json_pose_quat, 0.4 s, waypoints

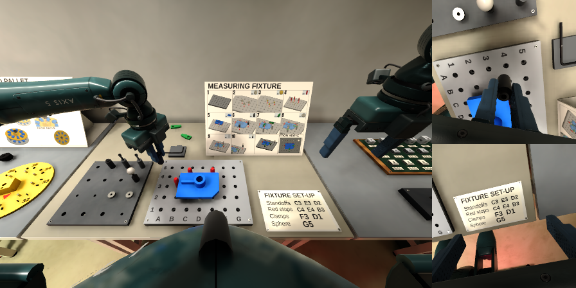R 332 -306 243, 0 0 -100, 0 -100 0, 110. L 409 180 143, 0 0 -100, 91 -41 0, 18. Base. Head 0 44. Camera 112 0 478, 72 0 -69, 0 -100 0
{"right": {"position": [0.332, -0.306, 0.243], "rotation": [0.002, 1.000, 0.000, 0.002], "gripper": 0.110}, "left": {"position": [0.409, 0.180, 0.143], "rotation": [0.001, 0.840, 0.543, 0.001], "gripper": 0.018}, "base": [0.000, 0.000, 0.000], "head": [0.000, 0.767]}

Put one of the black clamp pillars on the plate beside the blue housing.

{"left": {"position": [0.382, 0.029, 0.143], "rotation": [0.001, 0.744, 0.668, 0.000], "gripper": 0.000}}
